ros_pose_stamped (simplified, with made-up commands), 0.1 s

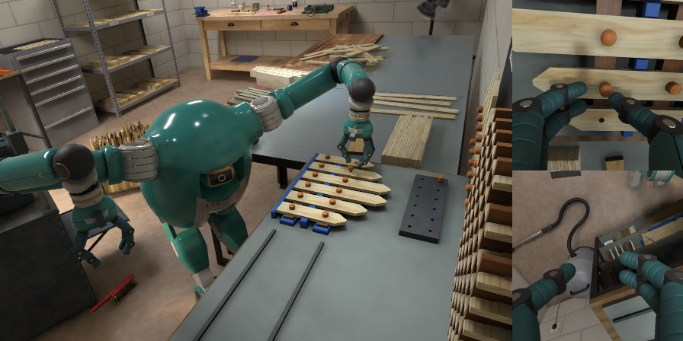R 333 -412 145, 0 0 -100, -4 100 0, 48, tips 0 -33 145, 12 32 147, -12 32 146. L 386 358 92, -5 -1 -100, -91 -41 5, 23, tips 0 20 145, 12 -20 146, -12 -19 146. Base. Camera 1058 -492 691, -71 49 -50, 61 79 -9
right_pose: {position: {x: 0.3326, y: -0.4119, z: 0.1449}, orientation: {x: -0.019, y: 1.000, z: 0.000, w: 0.001}}
right_gripper: {position: 0.0479}
right_thumb: {thumb_x: 0.0000, thumb_y: -0.0332, thumb_z: 0.1454}
right_index: {index_x: 0.0115, index_y: 0.0317, index_z: 0.1465}
right_middle: {middle_x: -0.0115, middle_y: 0.0318, middle_z: 0.1465}
left_pose: {position: {x: 0.3863, y: 0.3577, z: 0.0917}, orientation: {x: 0.838, y: -0.545, z: -0.017, w: 0.018}}
left_gripper: {position: 0.0229}
left_thumb: {thumb_x: 0.0000, thumb_y: 0.0205, thumb_z: 0.1452}
left_index: {index_x: 0.0115, index_y: -0.0198, index_z: 0.1461}
left_middle: {middle_x: -0.0115, middle_y: -0.0193, middle_z: 0.1463}
base: {forward: 0.0000, left: 0.0000, turn_left: 0.000}

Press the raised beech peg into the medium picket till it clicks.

right_pose: {position: {x: 0.3325, y: -0.4118, z: 0.1446}, orientation: {x: -0.019, y: 1.000, z: 0.000, w: 0.001}}
right_gripper: {position: 0.0477}
right_thumb: {thumb_x: 0.0000, thumb_y: -0.0330, thumb_z: 0.1454}
right_index: {index_x: 0.0115, index_y: 0.0310, index_z: 0.1465}
right_middle: {middle_x: -0.0115, middle_y: 0.0317, middle_z: 0.1465}
left_pose: {position: {x: 0.3935, y: 0.3614, z: 0.0843}, orientation: {x: 0.838, y: -0.545, z: -0.025, w: 0.035}}
left_gripper: {position: 0.0230}
left_thumb: {thumb_x: 0.0000, thumb_y: 0.0202, thumb_z: 0.1452}
left_index: {index_x: 0.0115, index_y: -0.0199, index_z: 0.1461}
left_middle: {middle_x: -0.0115, middle_y: -0.0198, middle_z: 0.1463}
base: {forward: 0.0001, left: 0.0000, turn_left: 0.000}
